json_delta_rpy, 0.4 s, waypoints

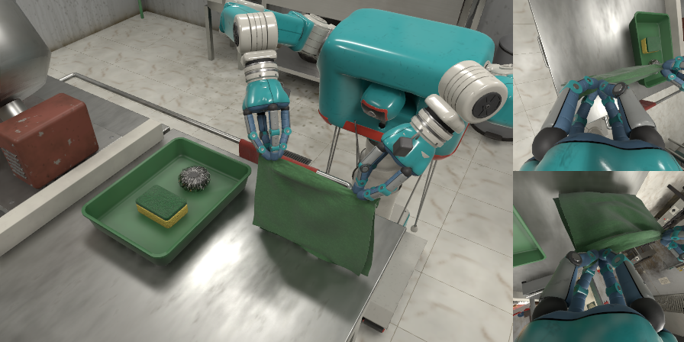R 654 -41 195, 43 46 -78, 46 63 63, 1, tips 0 -8 124, 8 0 126, 0 6 127, -7 0 125. L 655 132 194, 45 -45 -77, 46 -63 63, 1, tips 0 6 124, 9 0 124, 0 -9 124, -6 0 123. Camera 1172 270 672, -63 -42 -65, -55 83 0

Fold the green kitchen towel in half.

{"right": {"position": {"x": 22.0, "y": -2.3, "z": 15.3}, "rotation": {"roll": -0.1, "pitch": -6.7, "yaw": -0.2}, "grip": 0.00, "thumb": {"thumb_x": 0.0, "thumb_y": 24.3, "thumb_z": -16.9}, "index": {"index_x": -35.1, "index_y": 0.0, "index_z": -30.7}, "middle": {"middle_x": 0.0, "middle_y": -38.8, "middle_z": -31.8}, "ring": {"ring_x": 35.1, "ring_y": 0.0, "ring_z": -28.8}}, "left": {"position": {"x": 22.0, "y": 1.4, "z": 15.7}, "rotation": {"roll": 0.0, "pitch": -6.5, "yaw": 0.2}, "grip": 0.00, "thumb": {"thumb_x": 0.0, "thumb_y": -24.2, "thumb_z": -18.0}, "index": {"index_x": -32.5, "index_y": 0.0, "index_z": -26.3}, "middle": {"middle_x": 0.0, "middle_y": 32.5, "middle_z": -26.7}, "ring": {"ring_x": 30.9, "ring_y": 0.0, "ring_z": -26.9}}}
